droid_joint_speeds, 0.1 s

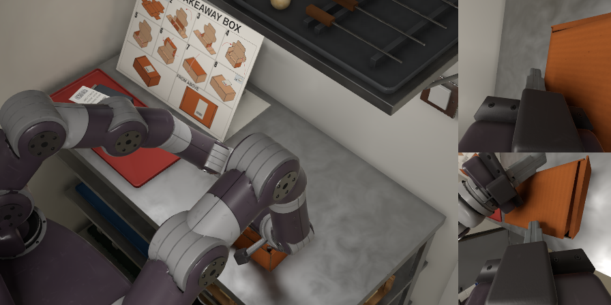R joints 1 46 10 112 -82 -39 78, 475 -55 112, 25 62 -74, 23 -78 -58, 0. L joints -14 37 70 36 -66 -19 -13, 608 -19 68, 58 -46 -67, -76 -1 -65, 0. Torso joints 803. Base. Camera -165 -621 1311, 47 47 -75, 71 -71 0

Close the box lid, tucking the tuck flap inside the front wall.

[0.01, 0.19, 0.05, -0.16, 0.08, -0.01, -0.11, 1.00, 0.00, 0.05, -0.06, 0.01, -0.03, 0.00, 0.03, 0.95, -0.001, 0.000, 0.000, 0.00]
